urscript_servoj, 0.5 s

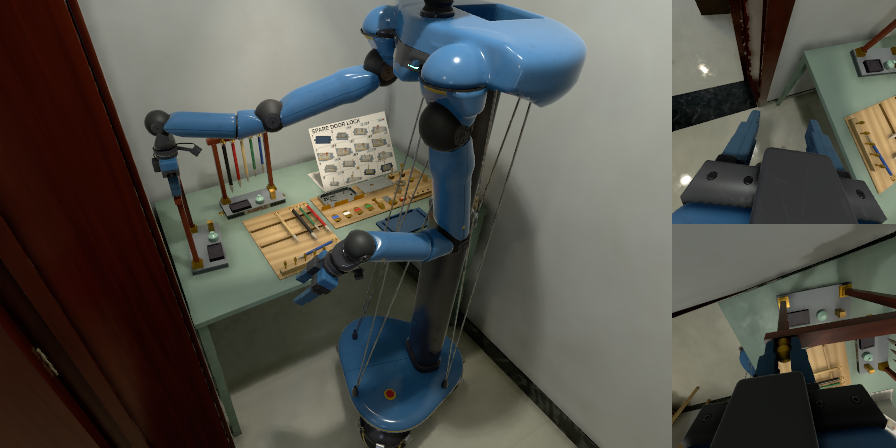R joints 0 65 33 0 -97 -7, 747 -211 1156, 3 0 -100, 13 -99 0, 20. L joints 16 -21 135 24 -79 -24, 418 222 1064, 63 -23 -74, -23 -97 11, 62. Torso joints 823. Base. Camera 490 962 1851, -17 -77 -61, -97 23 -1
servoj([-0.0041, 1.1353, 0.5830, 0.0038, -1.6931, -0.1303]) # right
rq_move(202) # right
servoj([0.2799, -0.3671, 2.3574, 0.4145, -1.3852, -0.4171]) # left
rq_move(88) # left
set_torso([0.823])
set_base([0.000, 0.000, 0.0000])

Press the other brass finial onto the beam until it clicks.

servoj([-0.0023, 1.1612, 0.4704, 0.0049, -1.6176, -0.1325]) # right
rq_move(254) # right
servoj([0.2722, -0.3584, 2.3530, 0.4085, -1.3889, -0.4082]) # left
rq_move(89) # left
set_torso([0.822])
set_base([0.000, 0.000, -0.0001])
